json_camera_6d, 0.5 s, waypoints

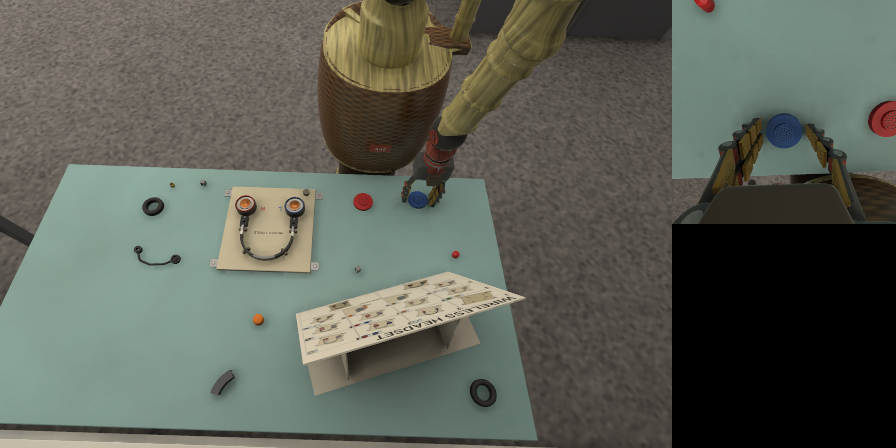R 246 -79 1027, -3 46 89, -100 -3 -1, 70. Base. Camera 887, 2 -47 -88
{"arm": {"position": [0.246, -0.079, 1.027], "rotation": [-0.023, 0.887, -0.461, -0.999, -0.032, -0.013], "gripper": 0.070}, "base": [0.000, 0.000, 0.000]}

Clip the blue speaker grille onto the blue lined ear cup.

{"arm": {"position": [0.247, -0.079, 1.026], "rotation": [-0.022, 0.887, -0.462, -1.000, -0.029, -0.008], "gripper": 0.047}, "base": [0.000, 0.000, 0.000]}
